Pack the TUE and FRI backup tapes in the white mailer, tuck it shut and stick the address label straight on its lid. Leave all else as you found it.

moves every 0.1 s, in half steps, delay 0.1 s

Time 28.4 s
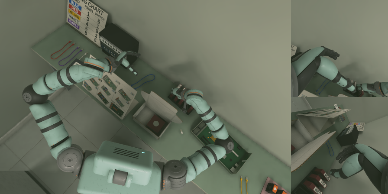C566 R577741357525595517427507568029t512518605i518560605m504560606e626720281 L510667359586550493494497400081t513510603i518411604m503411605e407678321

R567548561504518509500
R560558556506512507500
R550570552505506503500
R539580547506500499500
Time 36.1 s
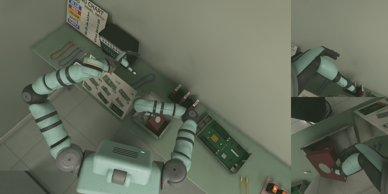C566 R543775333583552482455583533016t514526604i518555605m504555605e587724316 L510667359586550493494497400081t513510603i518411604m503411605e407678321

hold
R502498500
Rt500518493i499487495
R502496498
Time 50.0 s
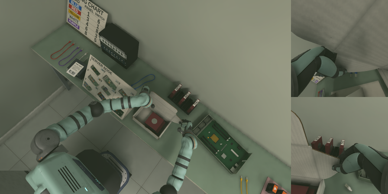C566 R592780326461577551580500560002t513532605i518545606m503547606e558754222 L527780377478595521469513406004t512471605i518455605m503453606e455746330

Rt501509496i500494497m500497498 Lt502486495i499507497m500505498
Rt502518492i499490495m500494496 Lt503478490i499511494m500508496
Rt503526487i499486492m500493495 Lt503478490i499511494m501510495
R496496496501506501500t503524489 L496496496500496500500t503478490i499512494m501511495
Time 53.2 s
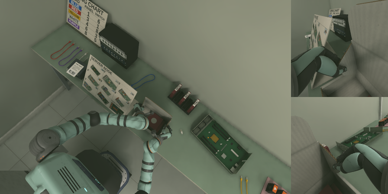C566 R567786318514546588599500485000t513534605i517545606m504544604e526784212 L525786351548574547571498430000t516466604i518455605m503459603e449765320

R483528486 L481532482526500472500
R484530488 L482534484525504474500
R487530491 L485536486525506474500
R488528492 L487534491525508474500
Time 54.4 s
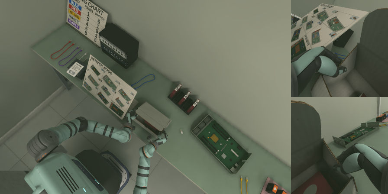C566 R563799313513546588599500485000t511533604i517546606m503545604e521787206 L519799347578524557559500419000t515467604i518456605m503457604e430777316

Rt506520491i500485493 Lt495480490i498518490
Rt506523490i499483492
R501496499t505525488m501497499
Rt503524489m501495498
hold
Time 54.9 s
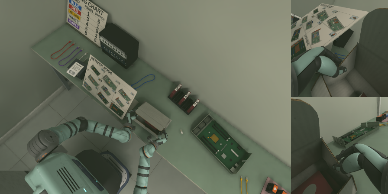C566 R564799313513546588599500485000t513533604i521546606m504542603e522787206 L520799347578524557559500419000t514467604i517456605m503457604e430777316

hold
Rt502514495i497490496m500500499
Rt500501500i500499500m500502501
Rt500499500i500501500m500503501
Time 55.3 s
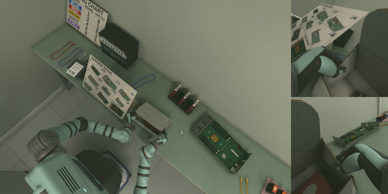C566 R564799313513546588599500485000t513532605i520547606m504540602e522787206 L520799347578524557559499419000t514467604i517456605m503457604e430777316

Rt501499500i501501500m500503501 Lt494480491i499518490m501502500
Rt501498499i500501499m500503500
Ri500501499m500504500
Rt500494500i500506499m500510501
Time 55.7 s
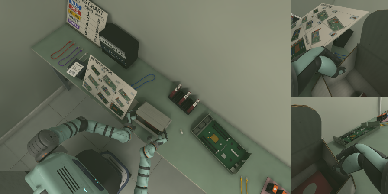C566 R564799313512547588599501486004t513530604i521551606m504544603e522787206 L520799347578524557559500419000t513467604i517456604m504456605e430777316

Ri498505499m500511502
Rm499511502
R499496499i497501499m499509502
R500490489t500495500i497504499m500509501
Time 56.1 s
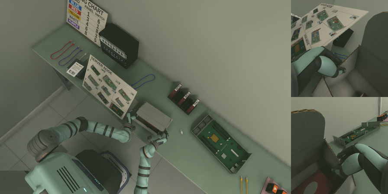C566 R563799313512547588599501486018t513525604i519556605m503556605e522787206 L520799347578524557559500419000t512467604i517456604m504456606e430777316

R500478465t500493500i498506499
R505468439i500504500m500502500
R514458423t500491500i500507501m500505500
R519450427497496494500t500491500i501507501m500507500
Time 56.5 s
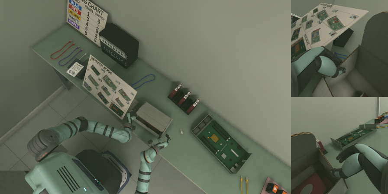C566 R565792302512547588599501486031t513518605i518562605m503562605e522788196 L520799347578524557559500419000t512467604i517456604m504455606e430777316

R522442447490490488500m500506500e542482452
R520438472484486482500i500503500e559474475
R514444500481484479500e558472500
R508450518478482477500e556470517
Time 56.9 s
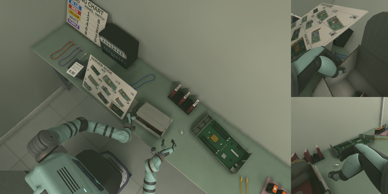C566 R569781295510555583599488496043t513511605i518567605m503568605e533783189 L520799347578524557559500419000t512467604i517456604m504455606e430778316

R506452525478482477500e556468522
R506454525479482478500
R505454524479480478500 Lt498481491m500504498
R505452524478480477500
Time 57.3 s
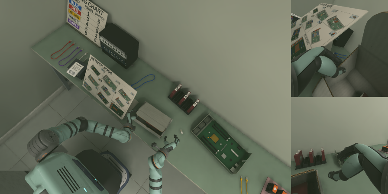C566 R570773300510565575596473511044t513511605i518568605m503568605e542778193 L520799347578524557559500419000t512467604i517456604m504455606e430778316

R505454524478482477500
R504456525481482477500
R499458527479480478500e545452528
R492464529479480478500e539454531
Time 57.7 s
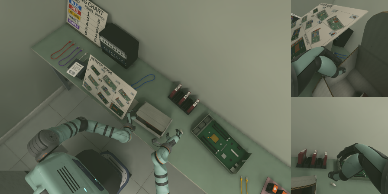C566 R572764306512575566587460530044t513511605i518568605m503568605e551769199 L520799347578524557559500419000t512467604i517456604m504456605e430778316

R484472532478482477500e527462536
R474484536478482477500e517470543
R465492541479482478500e511476546
R459498544481482477500
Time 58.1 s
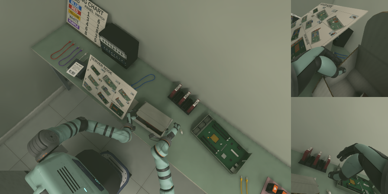C566 R567760314518583553572452551044t513511605i518568605m503568605e558759210 L520799347578524557559500419000t512467604i517456604m504456605e430778316

R456500544479482475500
R456502538479482478500
R457508531481484479500
R460516517485488484500
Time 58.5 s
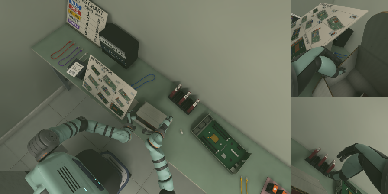C566 R558761323527586543555449566044t513511605i518568605m503568605e558756221 L520799347578524557559500419000t512467604i517456604m504456605e430778316

R467524494491494492500e496506502
R475530477e497514483
R481534474
R484538479
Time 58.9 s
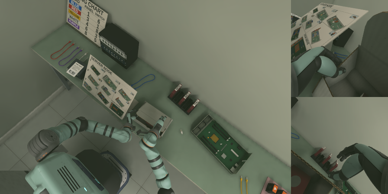C566 R553767320530587540551450570044t513511605i518568605m503568605e557758220 L520799347578524557559500419000t512467604i517456604m504456605e430778316

R488544486
R496546496 Lt500480491
R502548504499500501500t500494500
R507548512496500504500t500491501e499500504
